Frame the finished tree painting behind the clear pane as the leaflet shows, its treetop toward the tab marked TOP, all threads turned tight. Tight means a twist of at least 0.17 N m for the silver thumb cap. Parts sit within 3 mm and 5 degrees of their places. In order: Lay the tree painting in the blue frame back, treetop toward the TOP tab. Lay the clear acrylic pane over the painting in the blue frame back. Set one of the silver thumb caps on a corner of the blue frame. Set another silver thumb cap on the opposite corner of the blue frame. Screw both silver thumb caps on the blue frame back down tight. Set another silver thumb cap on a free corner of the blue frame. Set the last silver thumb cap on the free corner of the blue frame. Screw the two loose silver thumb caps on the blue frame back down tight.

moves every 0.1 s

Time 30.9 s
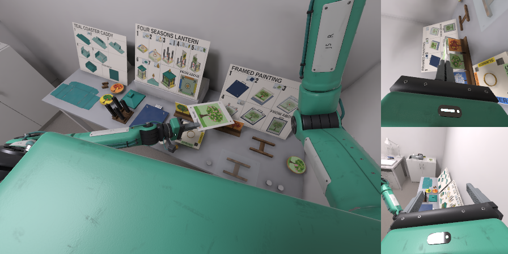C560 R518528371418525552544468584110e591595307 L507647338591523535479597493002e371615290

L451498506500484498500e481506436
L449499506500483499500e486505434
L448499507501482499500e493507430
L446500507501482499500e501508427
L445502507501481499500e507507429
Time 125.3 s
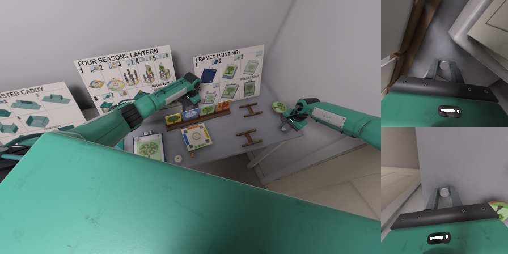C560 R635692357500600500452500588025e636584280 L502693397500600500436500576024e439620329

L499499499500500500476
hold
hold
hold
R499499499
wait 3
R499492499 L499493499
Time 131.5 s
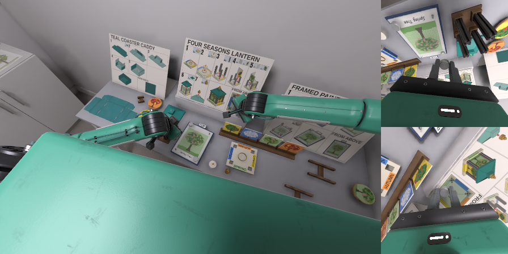C560 R557651361499587550452456576024e632570290 L485653338523587544433482572024e382624296

R491500495495499499500 L499503495495499502500
R483501492491492496500 L497506492491491500500
R476502489488483492500 L496508489486482498500
R473502487486473489500 L496510487483471496500
R472502486485464487500 L496511486481461496500
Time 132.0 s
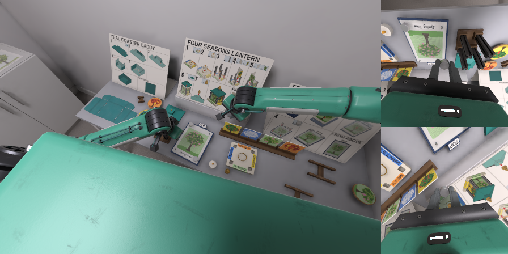C560 R546652356499594533430476567024e623565299 L483657333516594529415497553024e388629293

R471502486485460489500 L497513486482457497500
R472502486485460491500 L497516486483456498500
R473503487486459493500 L497523486485456500500
R476506488487459495500 L497527488487457502500
R482514490491459497500 L497523491491465503500e522515479
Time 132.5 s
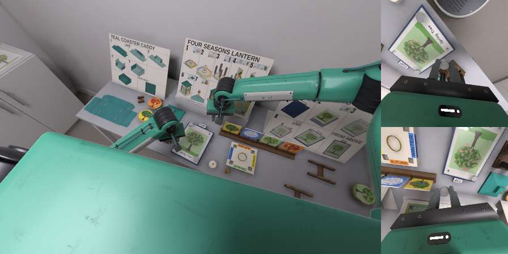C560 R531654350500600505400500499024e607561310 L481669326503600505404504471024e404643279

R489523493494458499500 L499515493494475503500e515509487
R495530497497458500500 L500507497498487501500e509505493
R499532498499460500500 L500501498500496500500
R500525498500468500500
R500515499501477500500
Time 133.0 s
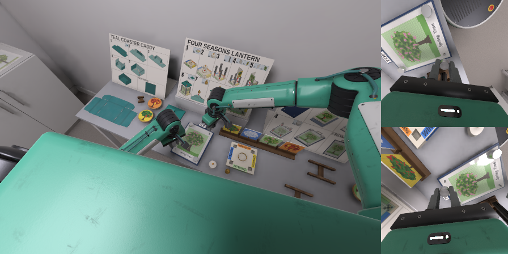C560 R528669348500600499427500432024e600569312 L480673325500600500414500449024e407646274

R500506499501488501500
R501501499
R501499499500499500500
hold
hold
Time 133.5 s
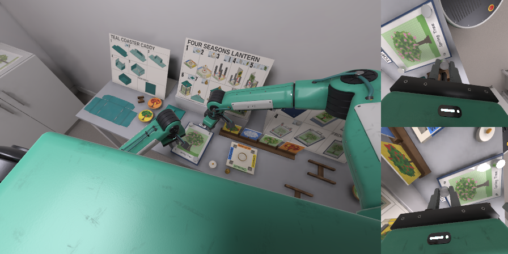C560 R528671348500600500435500424024e599570312 L480673325500600500414500449024e407646274

R500504500 L501504499
R500509500500499500500 L501509499
R500516499500498500500 L501516499
R499521499500498500500 L501520499500500500500
R499520499 L502518498
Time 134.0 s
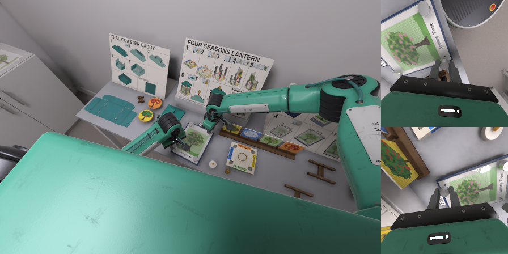C560 R528677349500600500437500423024e597574312 L481679325500600500414500449024e407646272

R499516500501499500500 L502514498
R500511500 L500511499
R500508499 L500508499
R500505498 L500505499
R500503499 L500504499
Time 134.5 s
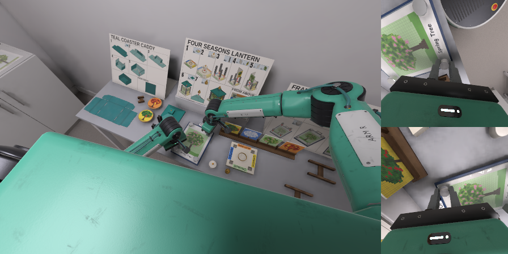C560 R527685349500600500438500422024e595579312 L481686325500600500414500449024e407647271

L500501500
hold
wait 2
R500500499500504500500 L500501500500504500500
R500500499500523500500 L500501500500522500500
R500500500500543500500 L500501500500541500500
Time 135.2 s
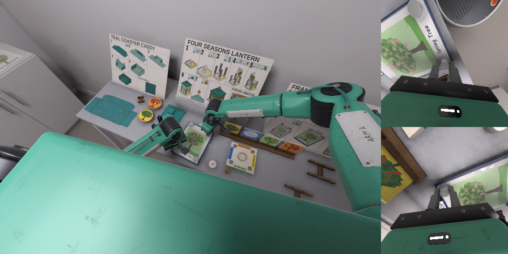C560 R527685349500600500426500432024e595580312 L481686325500600500407500462024e405645274

R500500500500551500500 L500501500500549500500
R500500500500553500500 L500501500500551500500e481480535
R500500500501554500500 L501501500500552500500
R500500500501554500500e502507497 L501501500500552500500
R500500500501554500500 L501501500500551500500
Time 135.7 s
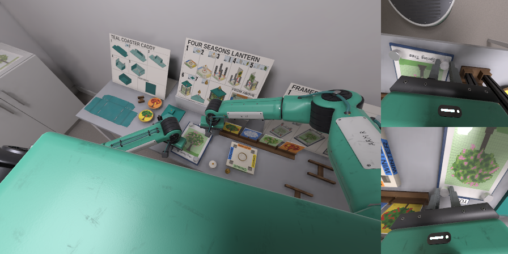C560 R528685349500600500403500526024e597584310 L481686325500600500416500555024e395635291

R500500500501554500500 L501501500500551500500
R500500500500553500500 L501501500500552500500
R500500500500553500500 L501501500500552500500
R500500500501554500500 L501502500500551500500
R500500500501554500500e501508496 L501502500500551500500
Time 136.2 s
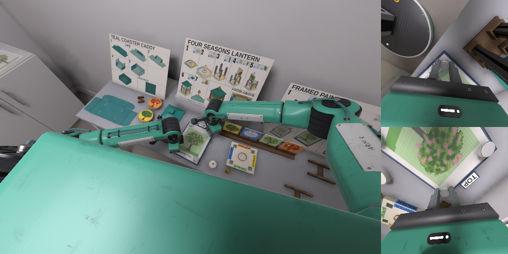C560 R527685349500600500463500593024e599589307 L481686325500600500489500599024e391625304

R501500500501553500500 L501501500500552500500
R500500500501553500500 L501501500500552500500
R500500500501553500500 L501502500500551500500
R500500500501553500500 L501502500500551500500
R500500500501554500500 L501502500500552500500
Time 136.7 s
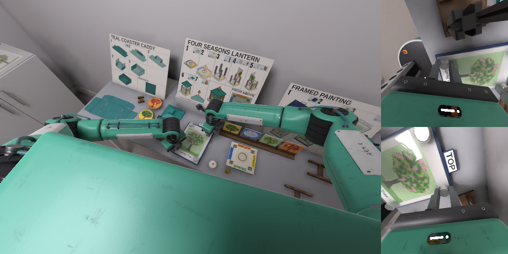C560 R527686349500600500568500573024e600595304 L481686325500600499582500557024e390616314

R500500499501554500500 L501502500500552500500
R500500499501553500500 L501502500500551500500
R500500499500553500500e500511494 L501502500500551500500
R500500499500553500500 L501502500500551500500
R500500499500553500500 L501502500500552500500
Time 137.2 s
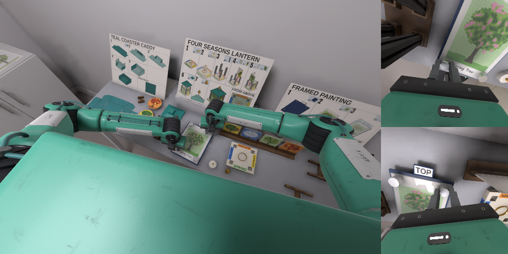C560 R528686349500600500598500479024e601602300 L481686325499600500593500463024e392608323

R500500500500553500500 L501502500500552500500
R500500500501553499500 L501502500500548499500
R500500500501554499500 L501502500500529499500
R499500500500554500500 L501501500500510500500
R499500500500553501500
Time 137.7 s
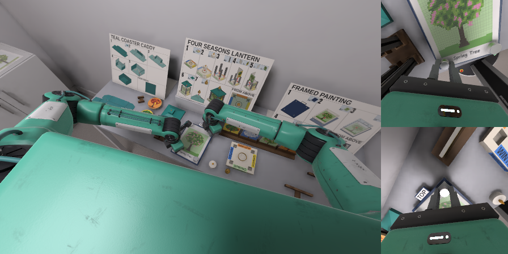C560 R528686349501600500532500405024e600610295 L481686325500600500551500414024e393602328

R499500500501549500511e496513492 L501501500500501500511
R500500499500530500500
R500499499500510501500
hold
R500499498500496500500 L500499498500496500500
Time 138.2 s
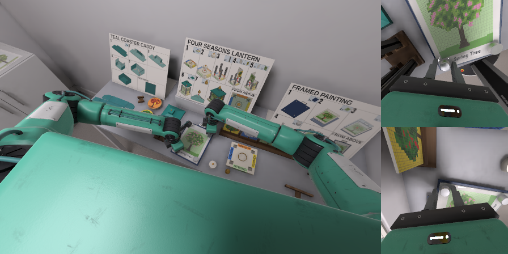C560 R527685349500600500485500401035e599614292 L481687324500600500551500414035e393602328

R500499498500477500500 L500499498500476500500
R500499499500457500500 L500499499501456500500
R501499500500448500500 L500499499501448500500
R501499499500447500500 L500499499500446500500
R501499499500447500500 L501500499500446500500
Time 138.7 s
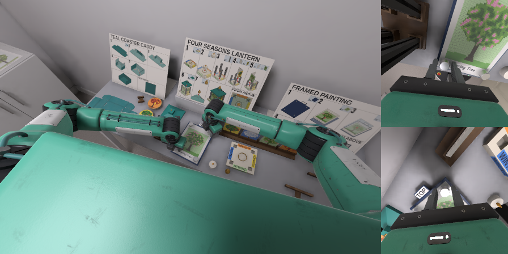C560 R527685349501600500557500418035e600608296 L481686324500600499596500474035e391609321

R500499499499447500500 L501500499501446501500
R500499499499447500500 L500499499501446501500
R500499499500447501500 L500499499501446500500
R501499498500447501500 L501499499501446500500
R501499499500447500500 L501499498500446500500
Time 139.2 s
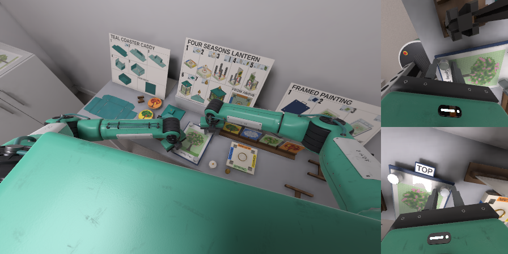C560 R527685349500600500600500506035e601600301 L481686324500600500571500570035e390618312

R500499499500447500500 L500500499500446500500
R500499499499447500500 L500500499501446500500
R501499499499446500500 L501499499501446500500
R501499498499446501500 L501499499500446500500
R501499499500447501500 L500499499500446501500
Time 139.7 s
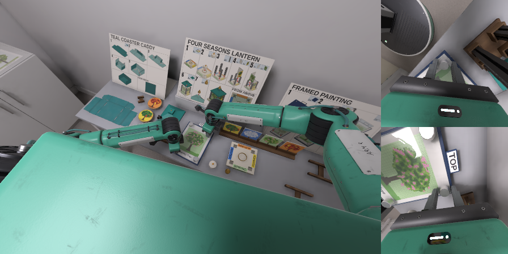C560 R527685349501600500554500584035e600593305 L481686325500600500485500599035e391627301

R501499499500447500500e495487508 L501500499501446501500
R500499499500447500500 L501500499501446500500
R500499499499447500500 L500499499501446500500
R500499499499447500500 L500499499501446500500
R501499499499447501500 L501499499500446500500
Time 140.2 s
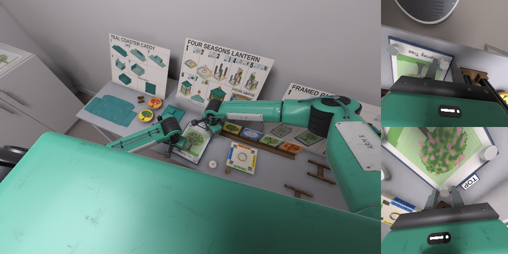C560 R527686349501600500447500585035e598587308 L481686325500600500403500526035e397638285

R501499499500447501500 L501499499500446500500
R501500498500447500500 L500499499501447501500
R500499499500447500500 L500500498501447501500e525517469
R500499499499447500500 L501500498501446500500
R500499499499447500500 L501499499501446500500
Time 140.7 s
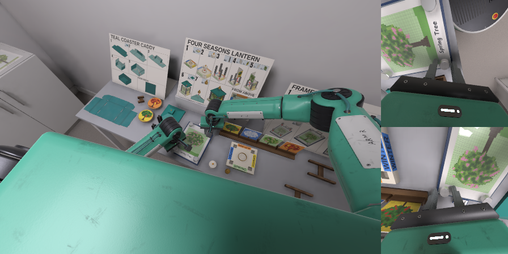C560 R527685349500600500400500499035e596582311 L481686325500600500429500429035e410648267

R501499499500447500500 L500499499500446501500e536512469
R501499499500447500500 L501499499500446501500
R500499499499450500500 L501499499501447501500
R500499499500469500500 L501499499501447501500e544505471
R500499499500490500500 L501499499501450501500
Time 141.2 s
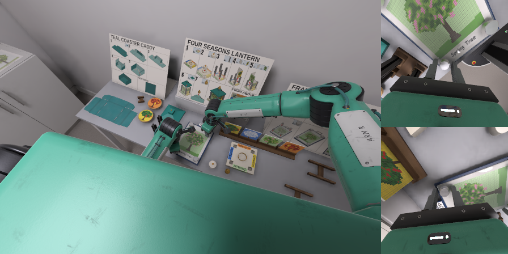C560 R527686349500600500437500422035e595579312 L481687325500600499525499403035e433653249

L501499499501469501500
L501499500501490500500
hold
R500499499500500500465 L499499500500501500465
hold
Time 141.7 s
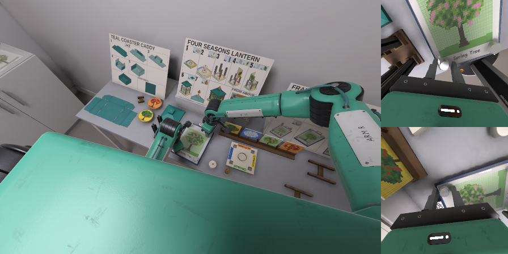C560 R527686349500600500438500422032e595579312 L481687325500600499551499414035e440653244

hold
hold
hold
hold
R500499499501523500500 L501499499501523500500e478501514
R500499499501546500500 L501499499501546500500
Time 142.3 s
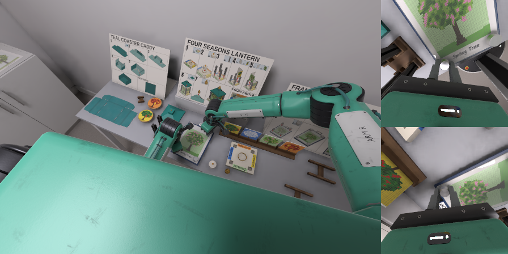C560 R527685349500600500421500439024e595579312 L481686325500600500528500404024e435653247

R499499499500553500500 L500499500500554500500e455496533
R499499500500553500500 L500499500500554500500
R500499499501553499500 L500499500500554500500
R500499499501553499500 L500499500499555500500e462488538
R500499499501553500500e502507497 L500499500499555500500
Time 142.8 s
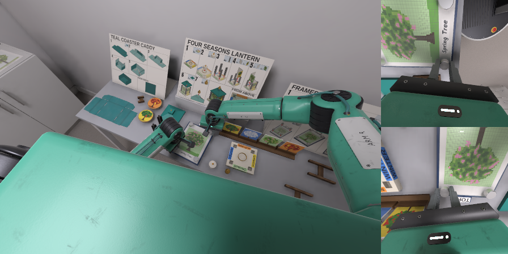C560 R527686349500600500407500536024e597584310 L481687325499600500431500428024e413649265

R500499499500553500500 L500499500499554500500
R500499499500553500500 L500499499499554500500
R500499499501554499500 L500499499500554500500
R501499499501554499500 L500499499500554500500
R501499499501553500500 L500499499499555500500
